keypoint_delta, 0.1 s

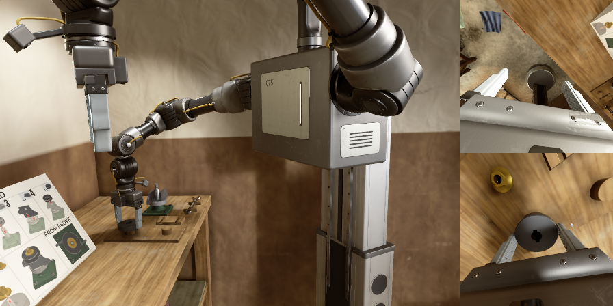R -384 439 1157, 0 100 0, 91 0 -42, 80. L -190 51 477, 0 100 0, -42 0 91, 110. Base. Camera 489, -1 16 99, 100 4 0

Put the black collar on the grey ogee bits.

R500491500504500498495501502 L500500500 B500500500
